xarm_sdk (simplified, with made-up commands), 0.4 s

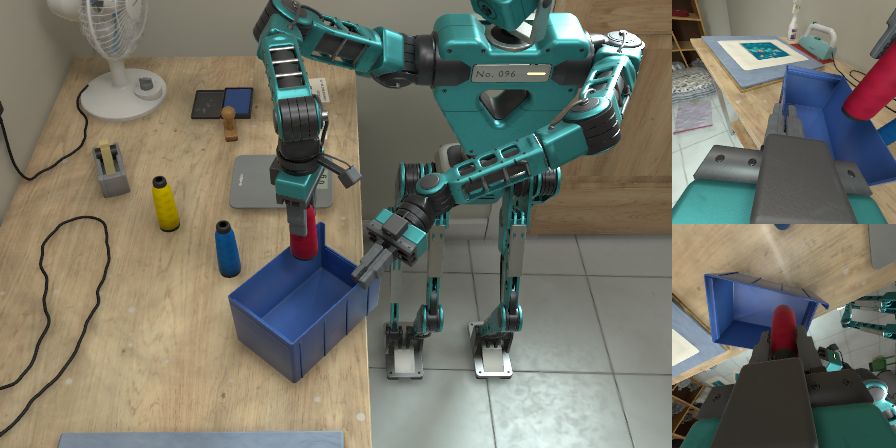R 480 -408 222, 0 0 -100, -95 30 0, 35. L 531 -309 131, 72 -65 -24, -66 -75 0, 7. Camera 1315 -357 1075, -69 0 -72, 1 100 0
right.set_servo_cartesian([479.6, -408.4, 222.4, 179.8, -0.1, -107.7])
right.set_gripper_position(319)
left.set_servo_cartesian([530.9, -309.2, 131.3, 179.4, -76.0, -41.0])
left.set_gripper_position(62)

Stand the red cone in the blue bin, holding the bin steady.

right.set_servo_cartesian([499.4, -402.0, 139.1, 180.1, 0.1, -109.9])
right.set_gripper_position(238)
left.set_servo_cartesian([531.0, -309.1, 131.4, 179.5, -76.0, -41.1])
left.set_gripper_position(2)
